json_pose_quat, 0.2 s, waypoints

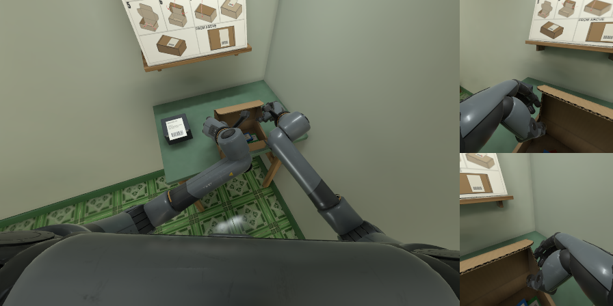R 617 -114 948, 37 55 -75, 88 -48 8, 27, tips 17 26 123, 26 71 124, 6 68 125, -13 40 66. L 555 54 949, 64 -20 -74, -38 -92 -8, 29, tips 17 -25 123, 26 -72 124, 6 -68 125, -13 -40 66. Base. Head 2 58. Camera 119 2 1445, 53 2 -85, 3 -100 0
{"right": {"position": [0.617, -0.114, 0.948], "rotation": [0.146, -0.797, -0.491, -0.320], "gripper": 0.027, "thumb": [0.017, 0.026, 0.123], "index": [0.026, 0.071, 0.124], "middle": [0.006, 0.068, 0.125], "ring": [-0.013, 0.040, 0.066]}, "left": {"position": [0.555, 0.054, 0.949], "rotation": [0.031, 0.913, -0.195, 0.356], "gripper": 0.029, "thumb": [0.017, -0.025, 0.123], "index": [0.026, -0.072, 0.124], "middle": [0.006, -0.068, 0.125], "ring": [-0.013, -0.040, 0.066]}, "base": [0.000, 0.000, 0.000], "head": [0.032, 1.016]}

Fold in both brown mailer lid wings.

{"right": {"position": [0.617, -0.112, 0.948], "rotation": [0.146, -0.798, -0.493, -0.315], "gripper": 0.024, "thumb": [0.017, 0.025, 0.123], "index": [0.025, 0.064, 0.123], "middle": [0.006, 0.067, 0.125]}, "left": {"position": [0.556, 0.053, 0.950], "rotation": [0.033, 0.914, -0.196, 0.352], "gripper": 0.026, "index": [0.025, -0.065, 0.123]}, "base": [0.000, 0.000, -0.001], "head": [0.030, 1.015]}
